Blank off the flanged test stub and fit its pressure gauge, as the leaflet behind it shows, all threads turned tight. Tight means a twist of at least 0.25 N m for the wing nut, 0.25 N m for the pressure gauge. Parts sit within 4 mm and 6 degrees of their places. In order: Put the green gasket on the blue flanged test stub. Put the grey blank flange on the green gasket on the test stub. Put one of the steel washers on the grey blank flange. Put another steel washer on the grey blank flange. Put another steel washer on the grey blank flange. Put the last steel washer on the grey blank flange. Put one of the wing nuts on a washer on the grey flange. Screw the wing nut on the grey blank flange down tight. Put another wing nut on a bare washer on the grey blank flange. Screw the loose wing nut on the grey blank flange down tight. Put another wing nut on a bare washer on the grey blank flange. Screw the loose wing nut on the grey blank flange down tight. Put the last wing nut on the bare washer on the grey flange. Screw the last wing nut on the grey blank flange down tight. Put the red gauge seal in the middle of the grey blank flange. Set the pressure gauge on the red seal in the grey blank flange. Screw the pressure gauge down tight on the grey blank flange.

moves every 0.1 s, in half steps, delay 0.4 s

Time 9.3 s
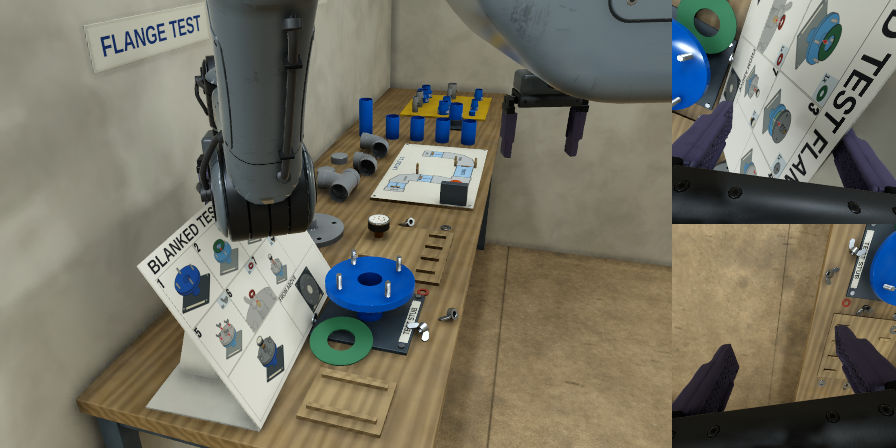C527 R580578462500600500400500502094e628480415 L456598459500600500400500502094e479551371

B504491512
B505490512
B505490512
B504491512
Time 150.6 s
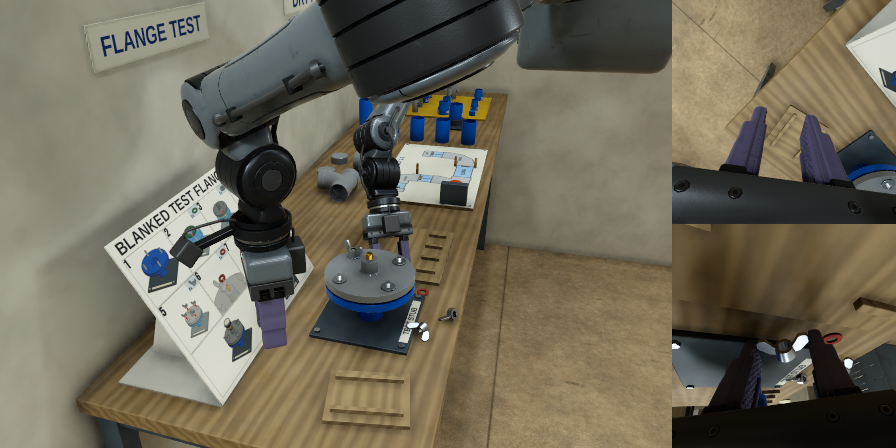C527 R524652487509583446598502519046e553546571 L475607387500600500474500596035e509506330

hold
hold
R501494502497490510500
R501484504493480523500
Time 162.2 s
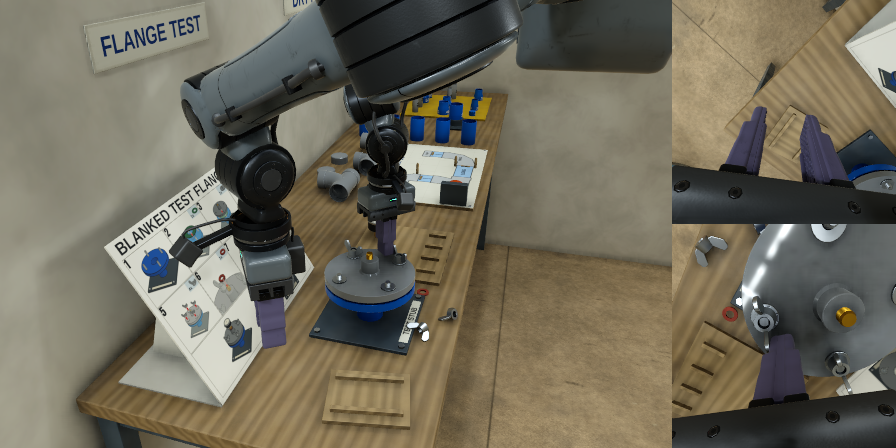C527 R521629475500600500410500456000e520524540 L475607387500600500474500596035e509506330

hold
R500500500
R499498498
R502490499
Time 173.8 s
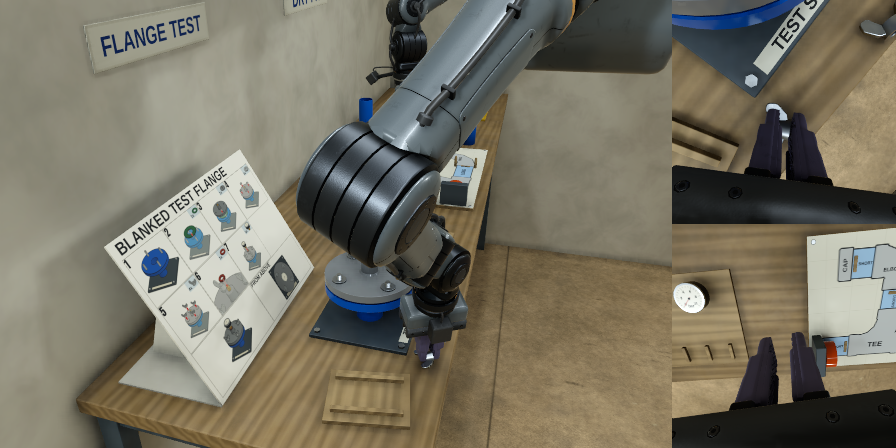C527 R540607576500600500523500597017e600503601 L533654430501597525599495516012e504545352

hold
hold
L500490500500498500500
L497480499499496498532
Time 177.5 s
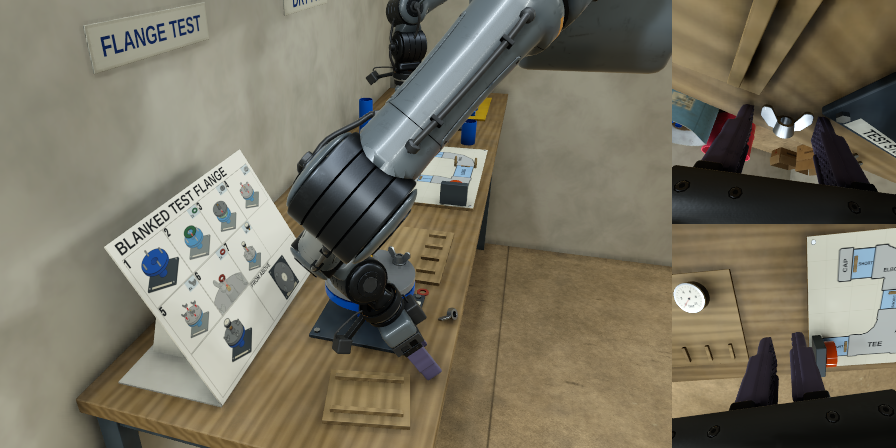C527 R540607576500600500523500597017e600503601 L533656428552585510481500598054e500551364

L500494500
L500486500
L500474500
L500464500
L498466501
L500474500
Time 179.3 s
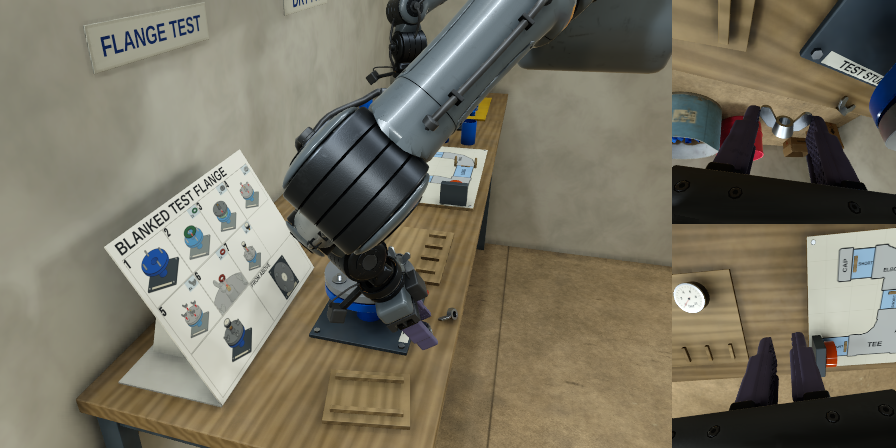C527 R540607576500600500523500597017e600503601 L532639429553581524499472596047e501541351

L456456532571532535500
L451464536571528539500
L450472538570526544500
L448480539568522549500
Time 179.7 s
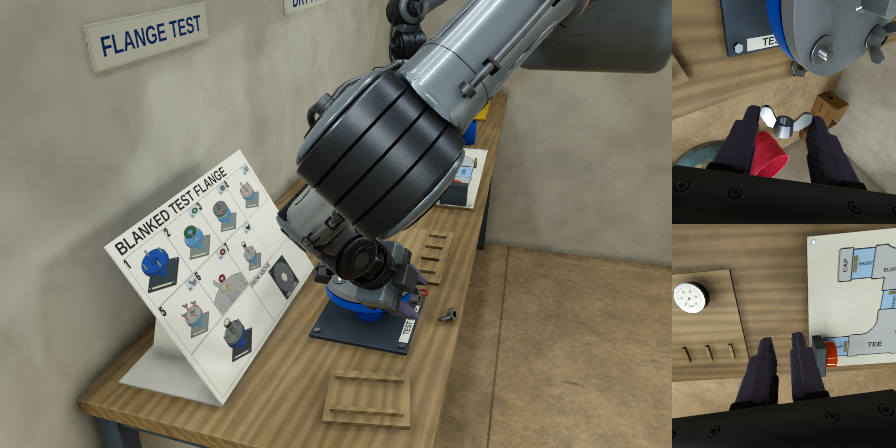C527 R540607576500600500523500597017e600503601 L527626434552570549533431564047e505532341

L446486540566518551500
L444494540565514554500
L444500540562508557500
L450508538557504556500
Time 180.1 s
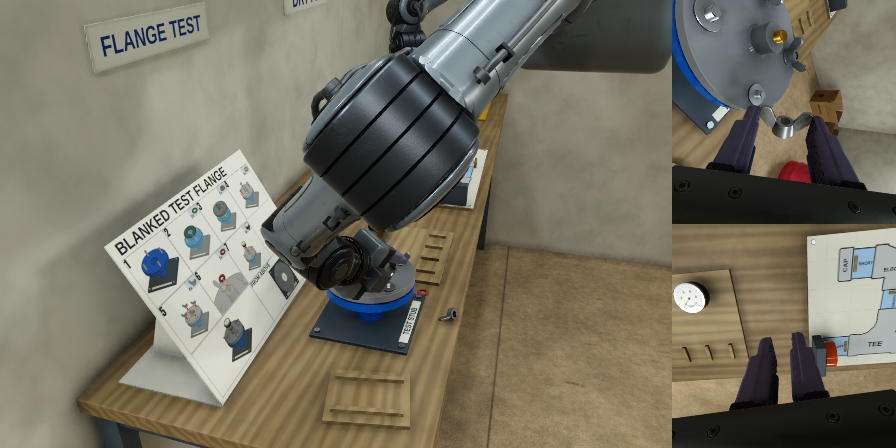C527 R540607576500600500523500597017e600503601 L518618440548555569561423519047e506530339

L458516531550502553500
L469516521537500540500
L481512513524498526500
L493506504511498513500
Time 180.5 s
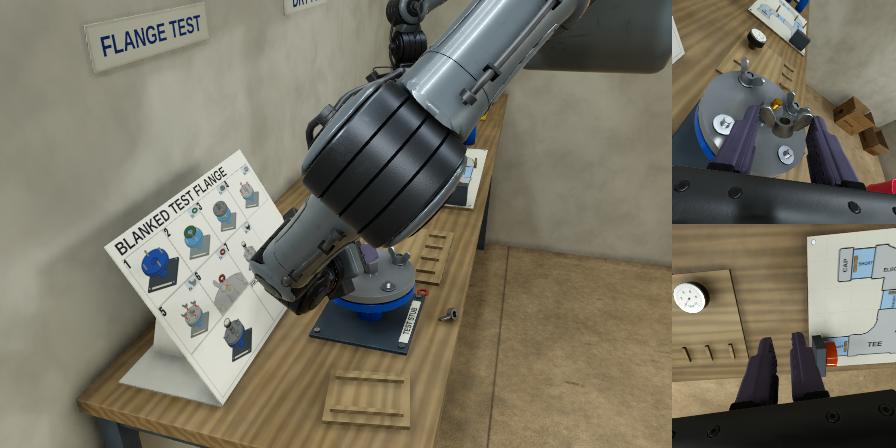C527 R540607576500600500523500597017e600503601 L504616450539530587588461474047e506536343

L499502503
hold
hold
L500510500
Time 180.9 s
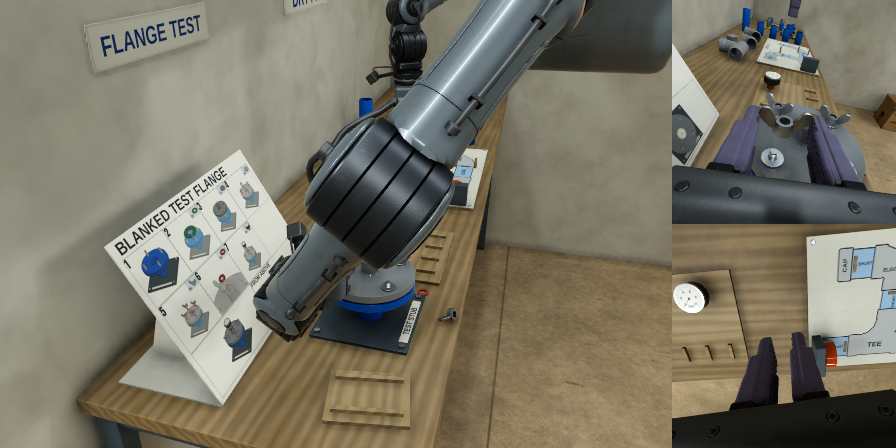C527 R540607576500600500523500597017e600503601 L497619455533515593594498467047e506544349

L500520500
L503528501499500498500
L503534501
L501530502
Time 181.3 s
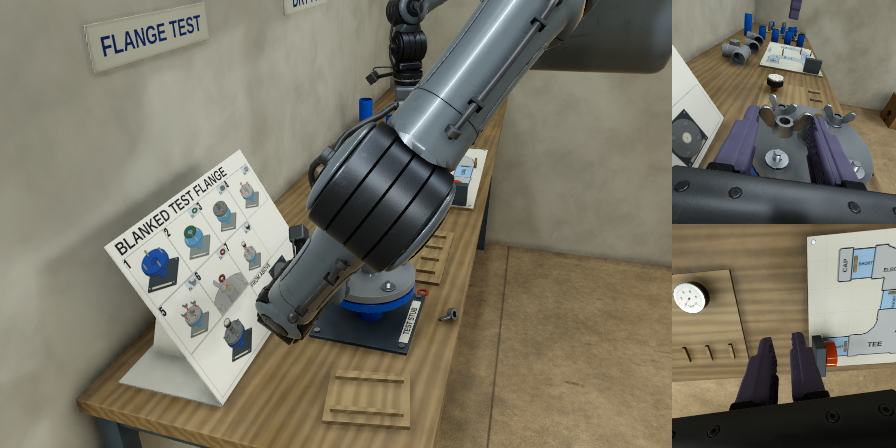C527 R540607576500600500523500597017e600503601 L497619456532514594595501468047e506544349

L500520500
L500512500
L499508498
hold
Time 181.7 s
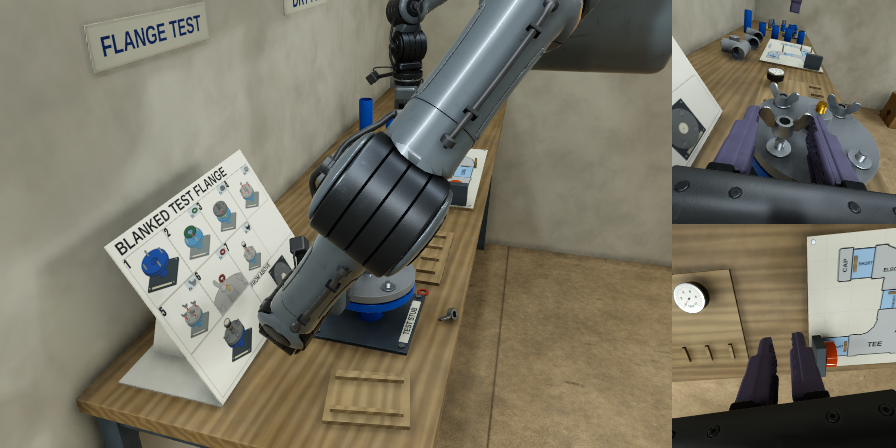C527 R540607576500600500523500597017e600503601 L497625456532514594595500468047e506548353

hold
L500504500498500501511
hold
hold
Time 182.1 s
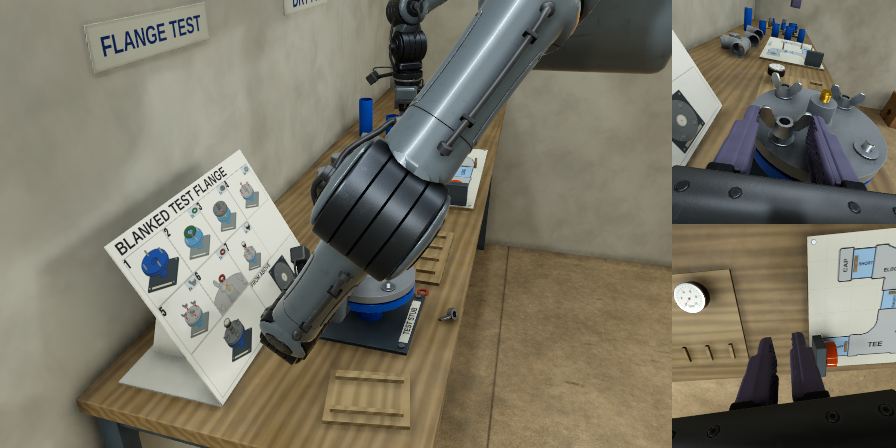C527 R540607576500600500523500597017e600503601 L497628456532514594595500468047e506549354

hold
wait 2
L500494500
L500486500
L498476501496500499460
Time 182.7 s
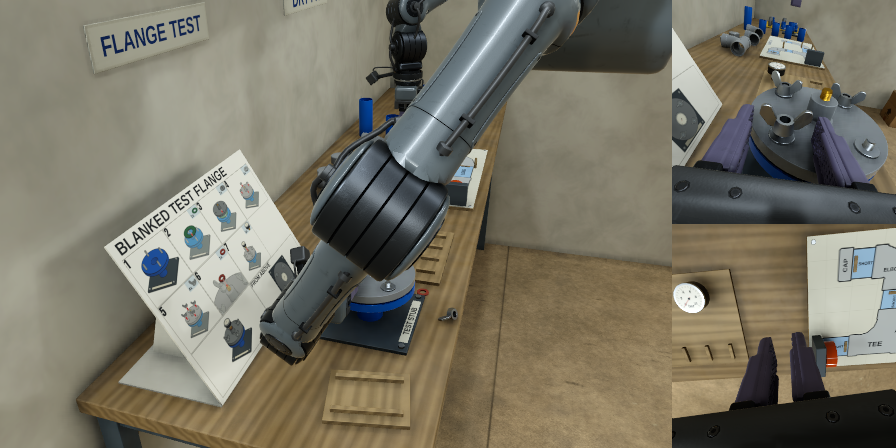C527 R540607576500600500523500597017e600503601 L497628456532514594595500468058e506550355

L497464499489498498460
L497460499473496495460
L499470498455494492500
L497482497442490492460
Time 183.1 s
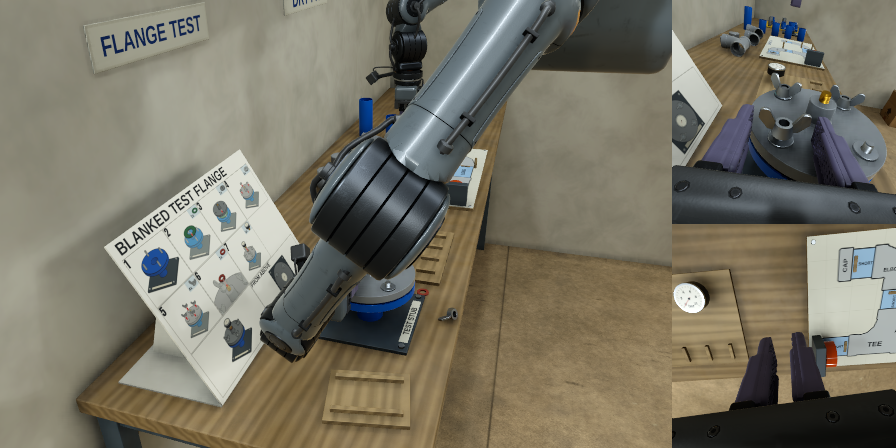C527 R540607576500600500523500597017e600503601 L497627456532515594595500468058e506549354

L494490496438486492460
L493496492436484492500
L490500489435480495500e467468516
L488504489434476498500
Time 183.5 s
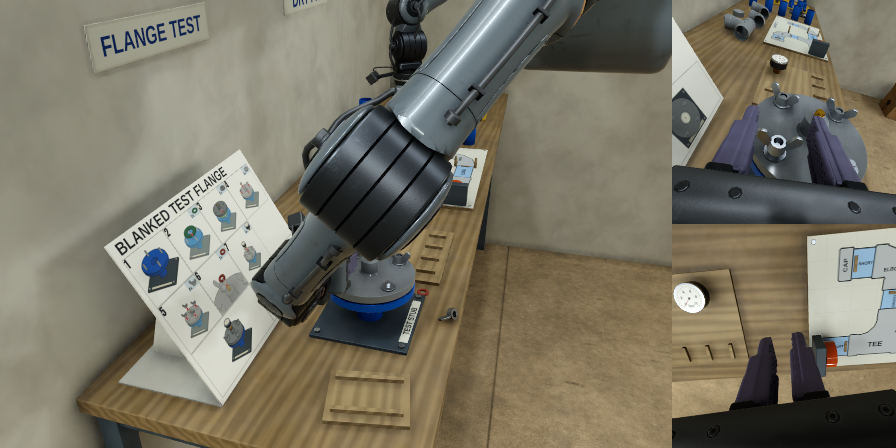C527 R540607576500600500523500597017e600503601 L497620456531528591595492471048e504539347

L487506487435474501500
L488508489437472503500
L488508489438470504500
L489510491442470509500
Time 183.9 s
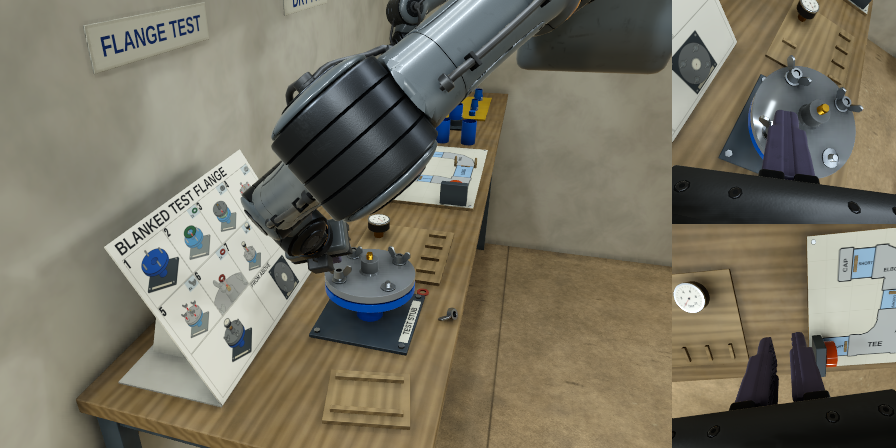C527 R540607576500600500523500597017e600503601 L496618454524565572597476489000e499530346

L489514491447472512500
L494522494457478511500
L497530497472486505500e479506579
L499532498484492503500e487500547
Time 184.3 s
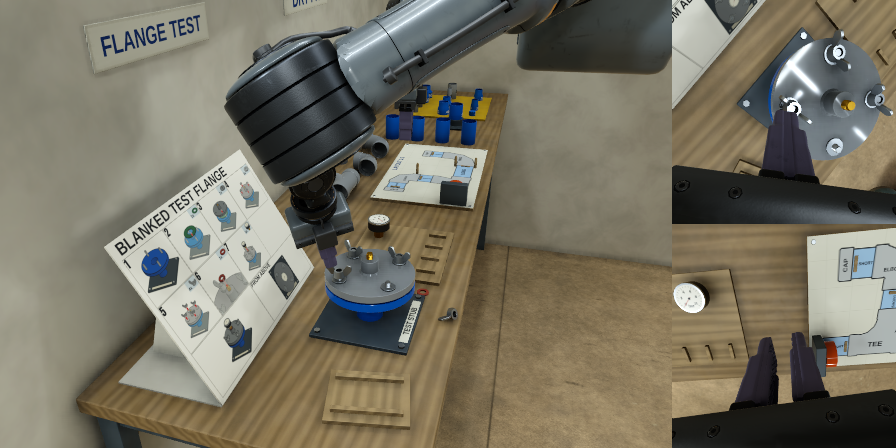C527 R540607576500600500523500597017e600503601 L493620451511594532595481524000e489529359

L499526498e492496526
L500516500e495496510
L500506500
hold
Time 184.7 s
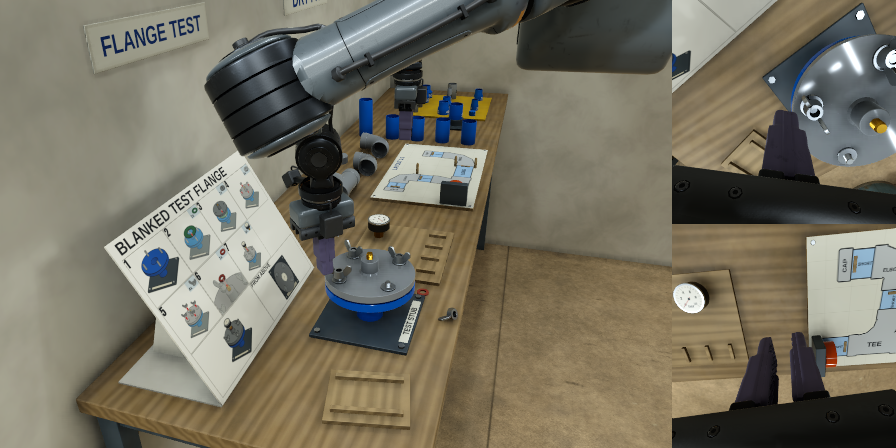C527 R540607576500600500523500597017e600503601 L491623450501600504591497542000e481530379

hold
L492502532
L488504563
L511502570
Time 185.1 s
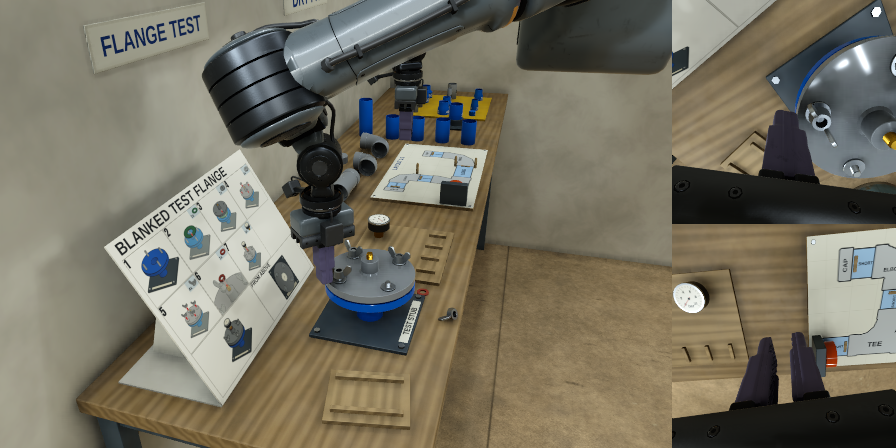C527 R540607576500600500523500597017e600503601 L490628449500600500590500544000e480530383

L542500553
L562500521e502508531
L569500491e496492508
L555502456e497490473
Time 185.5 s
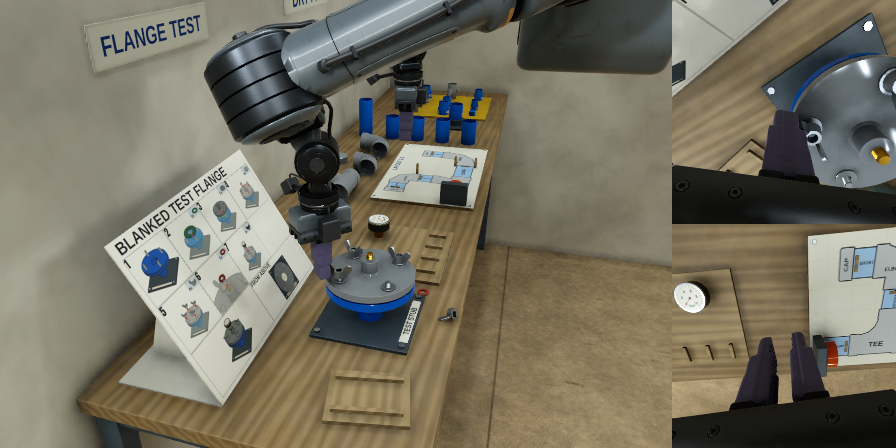C527 R540607576500600500523500597017e600503601 L489628456500600500590500544000e479531389

L529502431e501492442
L492502427e503486429
L458500445
L435500478
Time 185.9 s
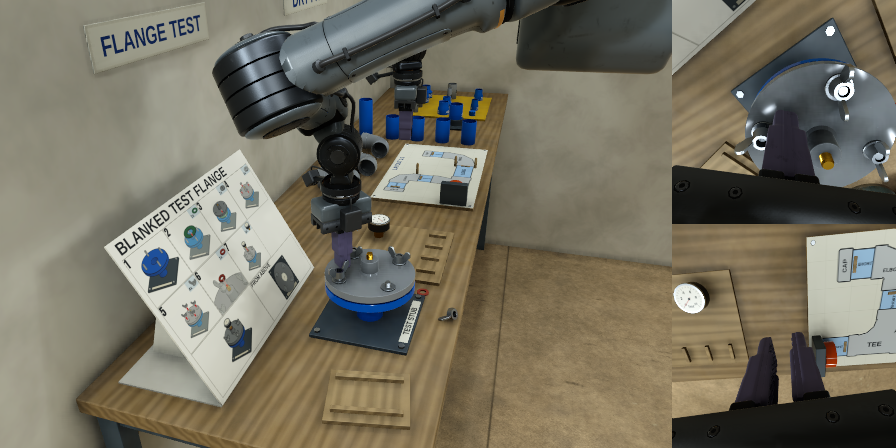C527 R540607576500600500523500597017e600503601 L498628462500600500590500544000e479532397

L427500510
L446500546
L473498569
L510498571
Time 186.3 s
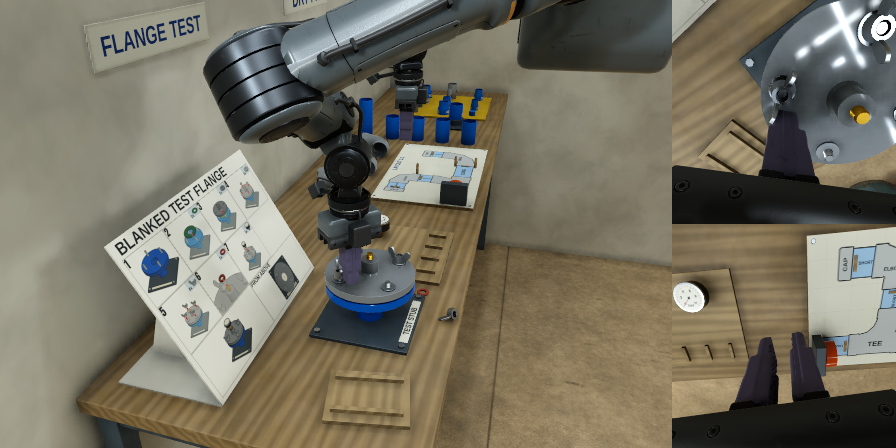C527 R540607576500600500523500597017e600503601 L502629449500600500590500544000e480529384

L544500555
L567502521
L570502489
L553502452
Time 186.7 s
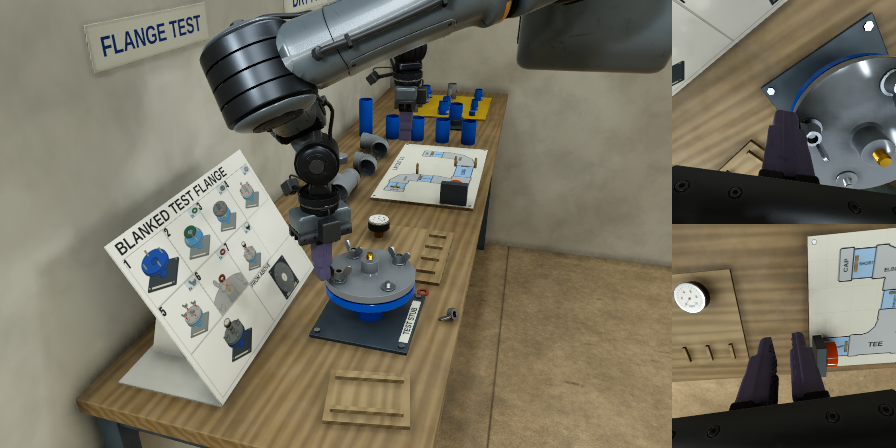C527 R540607575500600500523500597017e600503601 L489629454500600500590500544000e478528390

L526502430
L490502429
L456500445
L436500480e495476472
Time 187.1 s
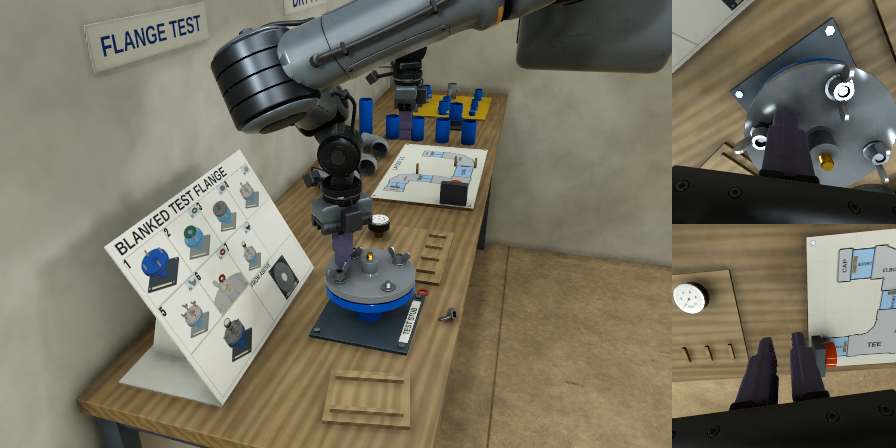C527 R540607576500600500523500597017e600503601 L499629462500600500590500544000e479532397

L428500512
L447498550
L476498572
L511500570
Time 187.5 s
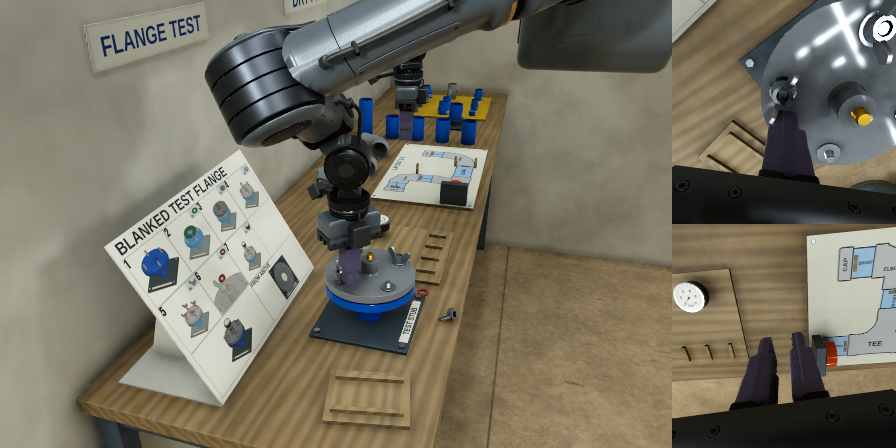C527 R540607576500600500523500597017e600503601 L500629448500600500590500544000e480530384

L545502552
L565502518
L571500486
L553502450
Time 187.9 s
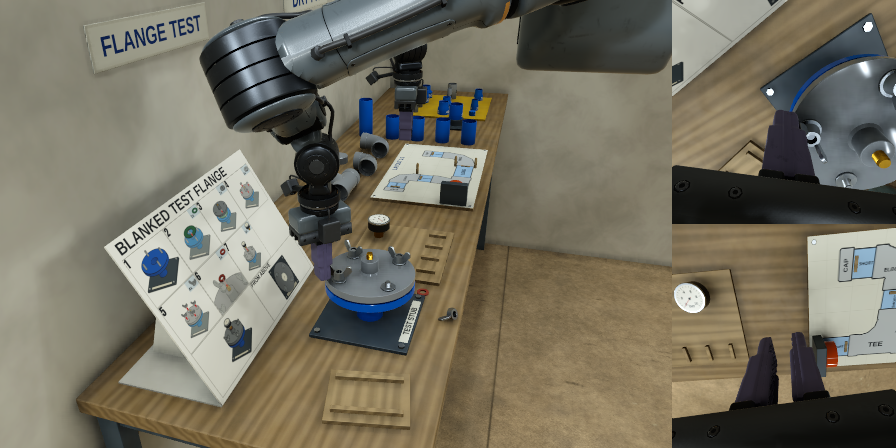C527 R540607576500600500523500597017e600503601 L489629454500600500590500544000e478528391

L524502428
L486502429
L454500446
L434500480
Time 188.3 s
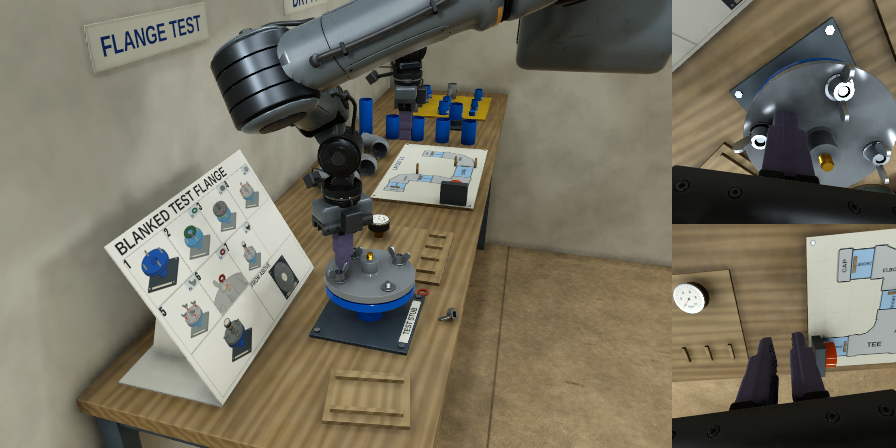C527 R540607576500600500523500597017e600503601 L499629462500600500590500544000e479532397

L429500516
L448500552
L476500572
L515500569e496506567
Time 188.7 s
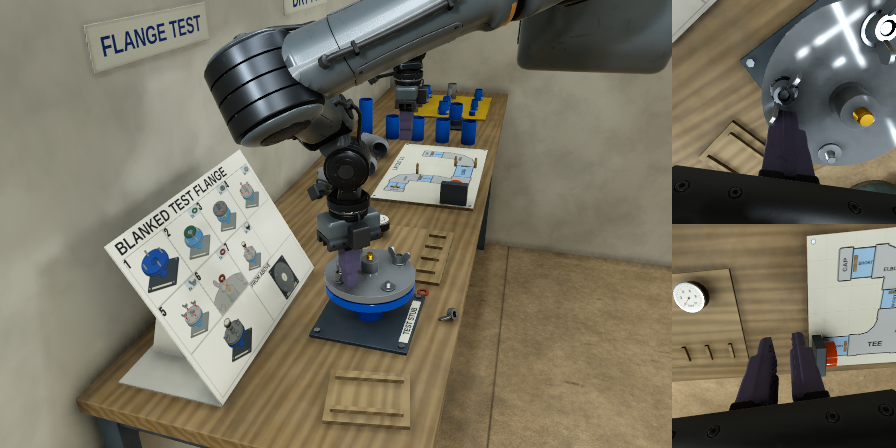C527 R540607576500600500523500597017e600503601 L500629448500600500590500544000e480530384

L547500551
L565500518
L570500482
L549502447
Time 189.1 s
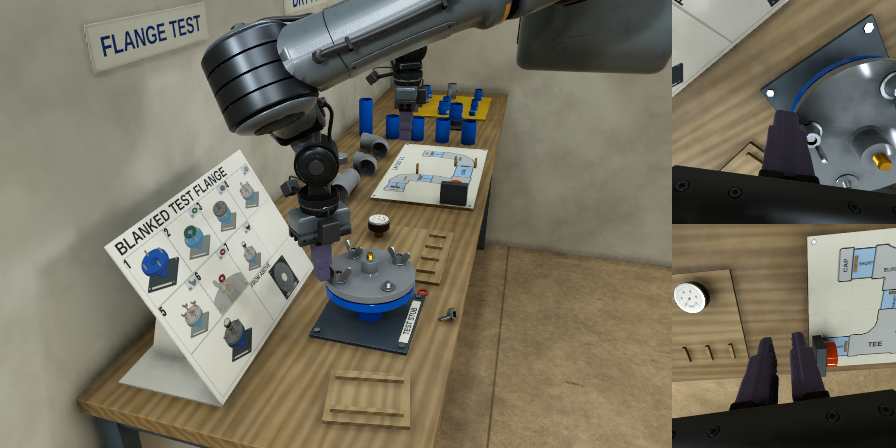C527 R540607576500600500523500597017e600503601 L489630456500600500590500544000e479529391

L522502429
L485502431
L451502449
L433500485
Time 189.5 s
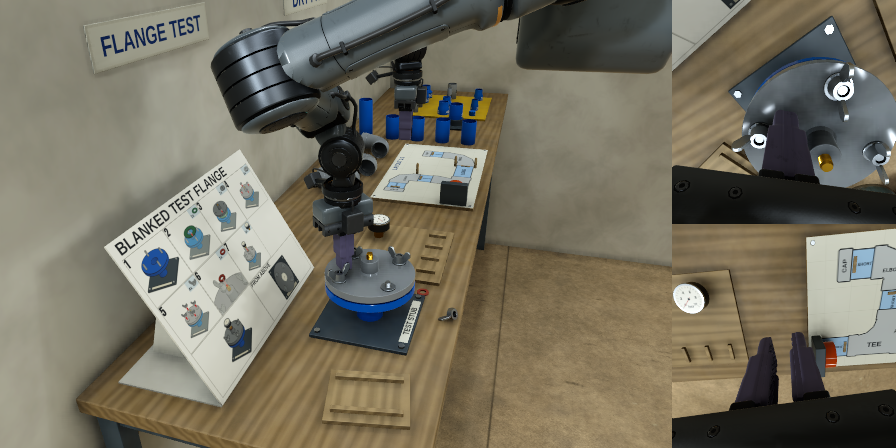C527 R540607576500600500523500597017e600503601 L499629462500600500590500544000e479532397

L430500511
L454498520
hold
L498500501
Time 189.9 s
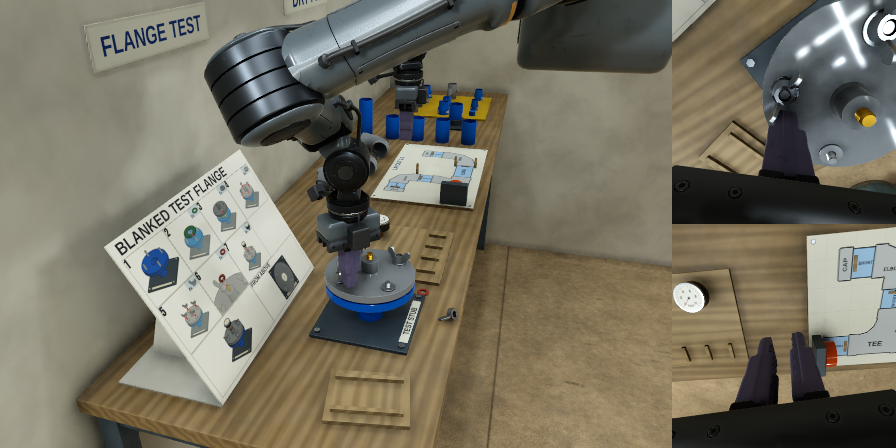C527 R540607576500600500523500597017e600503601 L499630448500600500590500544000e480530384

hold
hold
hold
L500490500
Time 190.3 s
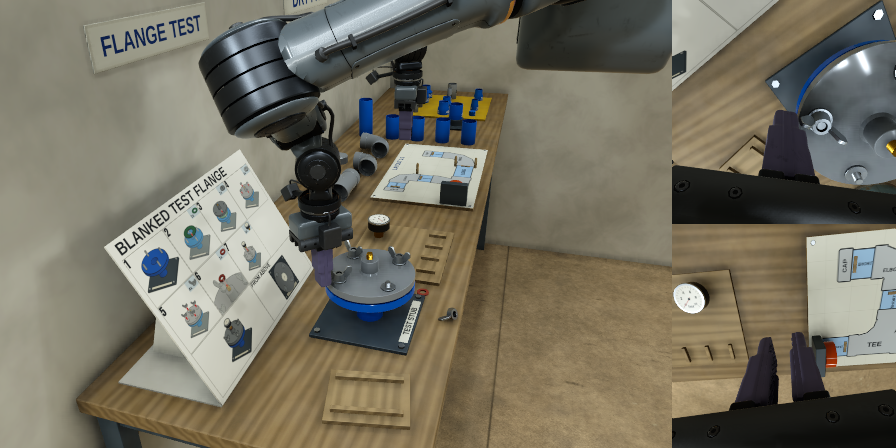C527 R540607576500600500523500597017e600503601 L490630450500600500590500544000e479528385

L500478500500496500500
L501472502500478500500
L506474504500456500518
L511482509500434500500e499502504
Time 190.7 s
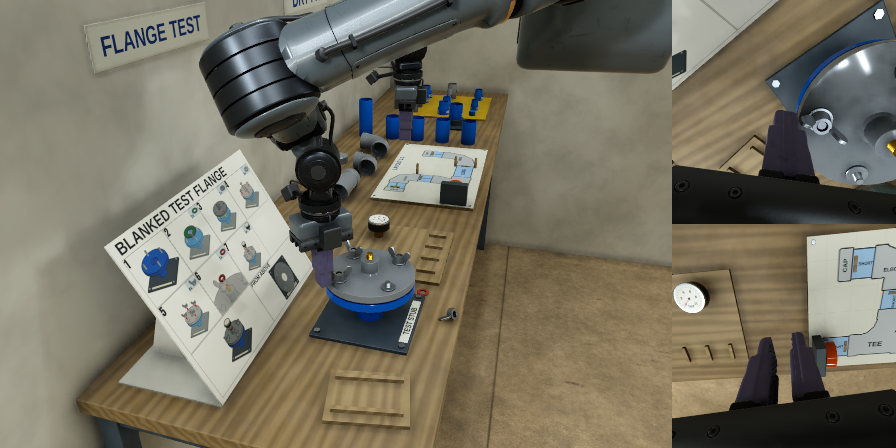C527 R540607576500600500523500597017e600503601 L490630450500600500590500544000e479528385

L515494512500418500500e499506511
L518498515500410500500e496498518
L518498515500408500500e498502518
L515500514500412500500e496496518
